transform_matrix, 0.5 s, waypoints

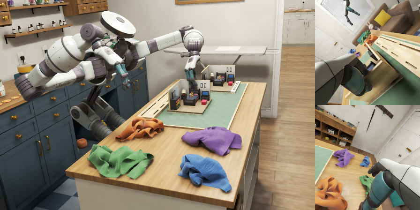R 523 -605 300, 1 1 -100, 93 -36 1, 119, tips 21 -14 152, 30 130 154, 6 130 155. L 667 20 127, 26 -7 -96, -2 100 -7, 6, tips 21 -43 154, 33 -70 155, 9 -69 156. Base. Camera 1311 -1730 670, -44 83 -34, 90 44 -7
right matrix: 0.358 0.934 0.010 0.523 0.934 -0.358 0.006 -0.605 0.009 0.007 -1.000 0.300; gripper: 0.119; thumb: 0.021 -0.014 0.152; index: 0.030 0.130 0.154; middle: 0.006 0.130 0.155
left matrix: -0.966 -0.023 0.259 0.667 -0.041 0.997 -0.066 0.020 -0.257 -0.075 -0.964 0.127; gripper: 0.006; thumb: 0.021 -0.043 0.154; index: 0.033 -0.070 0.155; middle: 0.009 -0.069 0.156
base: 0.000 0.000 0.000

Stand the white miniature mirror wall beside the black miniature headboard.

left matrix: -0.966 -0.023 0.259 0.667 -0.042 0.997 -0.067 0.020 -0.256 -0.075 -0.964 0.126; gripper: 0.023; thumb: 0.021 -0.035 0.153; index: 0.033 -0.079 0.155; middle: 0.009 -0.079 0.154
